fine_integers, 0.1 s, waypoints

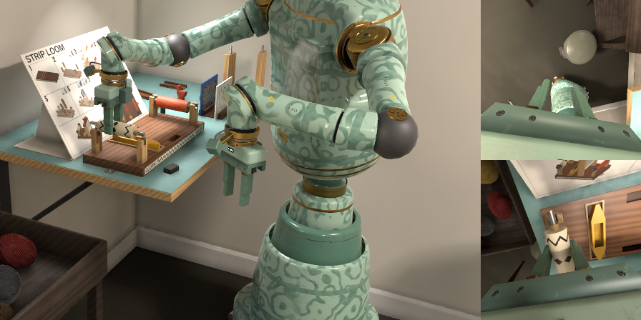R 572 -152 106, 1 -1 -100, -70 -71 0, 35. L 431 325 124, 0 0 -100, 26 -97 0, 43. Base. Camera 957 1424 741, -40 -82 -40, -91 40 7
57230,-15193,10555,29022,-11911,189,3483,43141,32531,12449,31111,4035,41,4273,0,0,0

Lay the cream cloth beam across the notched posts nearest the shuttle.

56864,-15032,10355,28846,-11998,704,2484,43150,32470,12428,31168,3830,-79,4273,-1,-4,-3
